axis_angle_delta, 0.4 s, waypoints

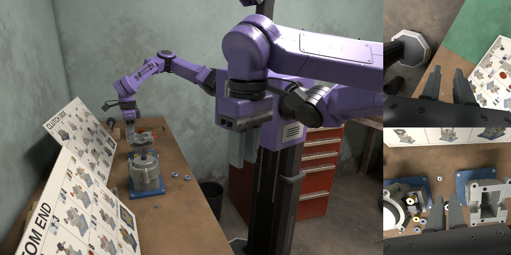R 464 -304 156, 0 -1 -100, -20 -98 1, 11. L 421 329 317, 0 0 -100, 100 7 0, 26. Base. Camera 718 639 534, -48 -81 -34, -86 51 -1

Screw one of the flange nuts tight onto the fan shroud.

right position: 3.7 8.8 0.2; rotation: 0.02 -0.01 1.00 43.6; gripper: 0.0
left position: 0.0 0.0 0.0; rotation: -0.93 0.37 -0.03 0.1
base: 0.0 0.0 0.0
